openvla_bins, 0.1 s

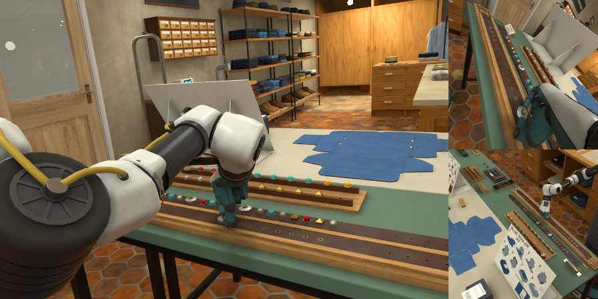R 4 143 688, 9 95 31, -21 -28 94, 12, tips 17 27 107, 17 65 108, 7 44 68, -10 40 60, -21 40 54. Base. Camera 343, -10 -96 -27

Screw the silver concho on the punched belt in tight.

128 128 128 131 160 137 0 128 128 128 128 128 128 128 128 126 128 128 128 128 129 127 128 128 128
